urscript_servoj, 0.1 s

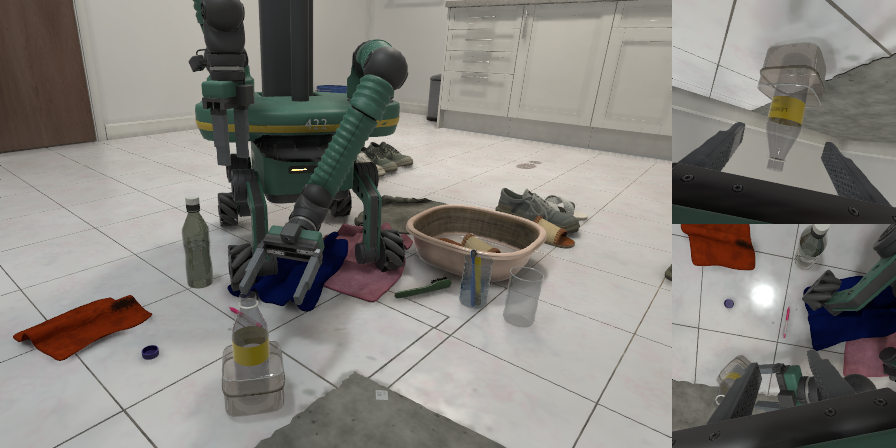R joints 44 17 44 125 -16 44 -44, 398 -219 392, 0 1 -100, -81 59 1, 60. L joints -13 86 28 92 -5 -55 -31, 570 -178 172, 74 -52 -42, 58 82 0, 99. Torso joints 62. Base. Camera 1316 -287 600, -89 28 -36, 29 96 2
servoj([0.7620, 0.2881, 0.7671, 2.1789, -0.2743, 0.7692, -0.7607]) # right
rq_move(115) # right
servoj([-0.2182, 1.4950, 0.4966, 1.5975, -0.0951, -0.9650, -0.5443]) # left
rq_move(25) # left
set_torso([0.062])
set_base([0.000, 0.000, 0.0000])

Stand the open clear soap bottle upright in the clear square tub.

servoj([-0.1754, 1.3752, 0.5083, 1.8009, -0.0729, -1.0476, -0.5510]) # left
set_base([0.000, 0.000, 0.0001])
